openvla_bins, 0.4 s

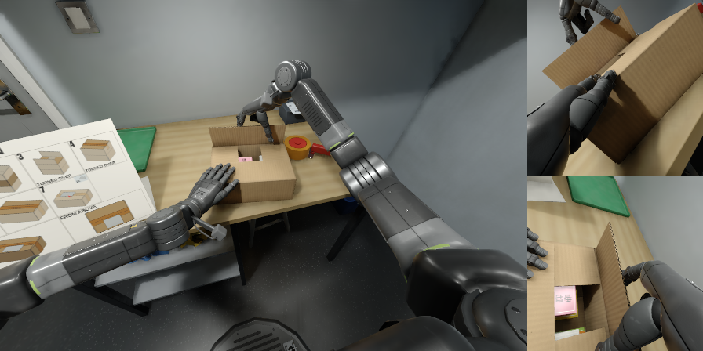R -28 -139 654, -1 69 72, -87 -36 33, 96, tips 15 -12 123, 23 107 124, 6 107 125, -10 40 66, -22 39 60. L -130 73 624, 13 29 95, -28 93 -24, 30, tips 56 -103 74, 27 -144 97, 4 -153 102, -18 -145 98, -40 -123 85. Base. Head -17 43. Camera 549, 2 -69 -72

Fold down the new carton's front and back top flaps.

130 145 120 128 128 128 255 128 128 128 128 127 128 128 128 128 128 128 128 128 128 128 128 128 128 128 128 128 74 127 128 128 128 128 128 127 128 128 128 128 128 128 128 128 128 128 128 128 128
